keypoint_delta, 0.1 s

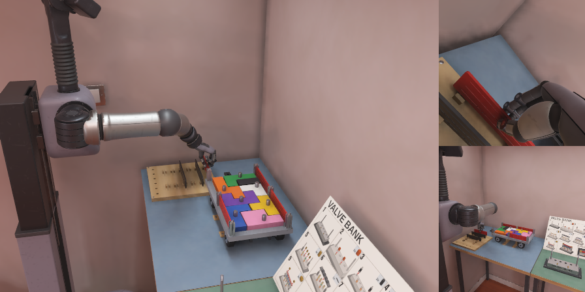R -44 823 1574, 0 100 0, 98 0 22, 0, tips 13 32 104, 20 44 106, 5 44 105, -8 34 52. Base. Camera 873, 0 42 91, 100 -1 0

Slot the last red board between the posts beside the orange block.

R501450489t501511496i498493497m500494497r500500499 B500500500
